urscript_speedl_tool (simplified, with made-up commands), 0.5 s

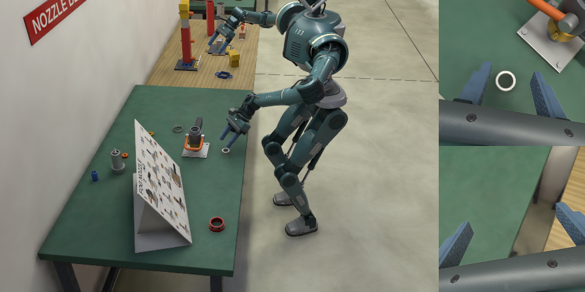R -33 883 2071, -61 74 -28, -43 -1 90, 110. L 17 1050 1459, -57 77 -28, -44 1 90, 52. Base. Camera 1114, -1 59 80, 100 1 0

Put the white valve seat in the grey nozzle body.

right: speedl(in_tool([0.000, 0.000, 0.000, 0.00, 0.00, 0.00]), a=5)
right: rq_move(0)
left: speedl(in_tool([-0.014, -0.001, 0.018, 0.00, 0.00, 0.00]), a=5)
left: rq_move(134)
set_base([0.000, 0.000, 0.000])
